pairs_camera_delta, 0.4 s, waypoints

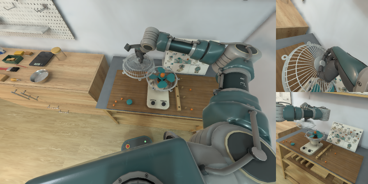R 7 -213 616, 1 49 87, -33 -82 46, 10, tips 18 29 107, 18 63 108, 7 45 63, -10 43 56, -22 42 51. Base. Head -14 60. Camera 724, 0 -49 -87

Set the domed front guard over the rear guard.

position x=+119 y=+14 z=-15 rotation rx=-0.3 ry=-7.0 rz=-12.3 grip=-10 thumb thumb_x=+1 thumb_y=+9 thumb_z=-4 index index_x=+1 index_y=-9 index_z=-5 middle middle_x=+0 middle_y=+0 middle_z=+0 ring ring_x=+0 ring_y=+0 ring_z=+0 little little_x=+0 little_y=+0 little_z=+0 | base forward=+0 left=+0 turn_left=+0.0
